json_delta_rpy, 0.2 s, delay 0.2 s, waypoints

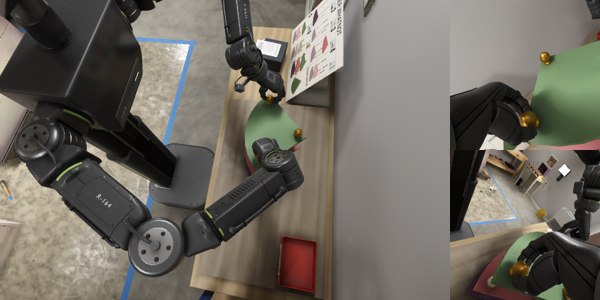R 505 -88 265, 1 0 -100, -44 90 -1, 20, tips 14 21 104, 20 54 105, 5 53 105, -8 34 48, -18 34 44. L 513 120 266, -1 -1 -100, -100 4 0, 20, tips 11 -22 104, 20 -55 105, 5 -55 105, -8 -34 48, -18 -34 43. Base. Camera 492 -308 941, -14 32 -94, 98 17 -8

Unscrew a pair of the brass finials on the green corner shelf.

{"right": {"rotation": {"roll": 0.2, "pitch": 0.3, "yaw": -17.9}, "grip": 0.29, "thumb": {"thumb_x": 0.5, "thumb_y": -2.6, "thumb_z": 0.2}, "index": {"index_x": 0.3, "index_y": 2.8, "index_z": 0.0}, "middle": {"middle_x": 0.0, "middle_y": 2.7, "middle_z": 0.0}, "ring": {"ring_x": 0.0, "ring_y": -0.2, "ring_z": 1.3}, "little": {"little_x": 0.6, "little_y": -0.8, "little_z": 0.5}}, "left": {"position": {"x": 0.0, "y": 0.0, "z": 4.0}, "rotation": {"roll": 0.2, "pitch": -0.1, "yaw": 2.7}, "grip": 0.07, "thumb": {"thumb_x": 3.5, "thumb_y": -13.7, "thumb_z": -3.6}, "index": {"index_x": -0.7, "index_y": 3.6, "index_z": -1.2}, "middle": {"middle_x": -0.2, "middle_y": 4.0, "middle_z": -1.5}, "ring": {"ring_x": -0.1, "ring_y": -0.2, "ring_z": -0.1}, "little": {"little_x": 0.3, "little_y": -0.1, "little_z": -0.2}}, "base": {"forward": -0.4, "left": -0.5, "turn_left": 0.0}}
